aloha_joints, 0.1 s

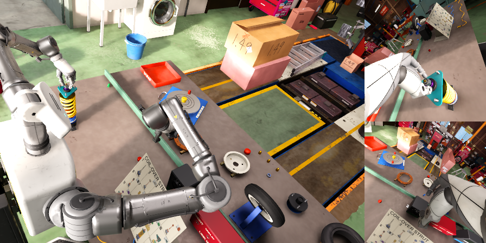R joints 87 44 -54 114 -115 97 -98, 538 -9 1276, 0 9 -100, 100 3 0, 30, tips 14 19 122, 16 82 123, 7 47 80, -11 43 71. L joints 61 114 -112 82 -11 60 62, 362 668 1107, -2 0 -100, -57 82 1, 15, tips 15 -29 134, 16 -73 136, 7 -47 79, -11 -43 71. Torso joints 872. Base. Camera -42 -613 2171, 54 49 -68, 79 -58 21
[1.063, 1.993, -1.954, 1.435, -0.196, 1.045, 1.077, 0.14, 0.015, -0.029, 0.134, 0.016, -0.073, 0.136, 0.007, -0.047, 0.079, -0.011, -0.043, 0.071, 1.514, 0.771, -0.944, 1.984, -1.999, 1.684, -1.712, 0.29, 0.014, 0.019, 0.122, 0.016, 0.082, 0.123, 0.007, 0.047, 0.080, -0.011, 0.043, 0.071, 0.872, 0.000, 0.000, 0.000]

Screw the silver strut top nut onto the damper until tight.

[1.151, 2.122, -2.052, 1.659, -0.120, 0.649, 1.379, 0.14, 0.015, -0.029, 0.135, 0.016, -0.073, 0.135, 0.007, -0.047, 0.080, -0.011, -0.043, 0.071, 1.514, 0.771, -0.945, 1.984, -2.001, 1.684, -1.712, 0.29, 0.014, 0.019, 0.122, 0.016, 0.082, 0.124, 0.007, 0.047, 0.079, -0.011, 0.043, 0.071, 0.872, 0.000, 0.000, 0.000]
